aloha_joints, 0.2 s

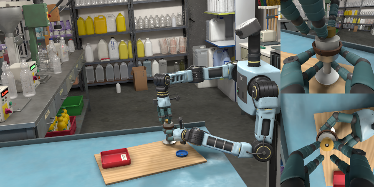R joints 91 -9 -78 45 -98 99 131, 538 62 144, 0 0 -100, -22 98 0, 26, tips 18 -21 131, 19 21 131, -19 15 130, -19 -15 130. L joints 1 12 -6 109 -105 55 -149, 517 64 75, 54 -82 -18, -84 -54 -1, 45, tips 19 31 130, 19 -31 131, -19 -16 130, -19 16 130. Torso joints 643. Base. Camera 582 1732 771, 4 -96 -27, -100 -2 -8
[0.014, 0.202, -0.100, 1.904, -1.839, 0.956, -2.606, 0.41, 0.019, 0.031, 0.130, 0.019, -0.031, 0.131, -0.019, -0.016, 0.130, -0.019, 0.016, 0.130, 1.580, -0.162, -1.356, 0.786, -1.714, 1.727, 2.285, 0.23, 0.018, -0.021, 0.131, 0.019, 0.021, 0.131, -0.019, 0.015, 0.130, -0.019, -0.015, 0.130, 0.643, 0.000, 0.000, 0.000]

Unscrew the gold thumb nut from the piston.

[0.012, 0.201, -0.098, 1.902, -1.833, 0.955, -2.612, 0.27, 0.019, 0.002, 0.119, 0.019, 0.013, 0.109, -0.019, 0.022, 0.106, -0.019, -0.020, 0.109, 1.589, -0.180, -1.377, 0.792, -1.697, 1.714, 1.677, 0.09, 0.018, -0.012, 0.128, 0.019, 0.008, 0.127, -0.019, 0.006, 0.127, -0.019, -0.006, 0.127, 0.643, 0.000, 0.000, 0.000]
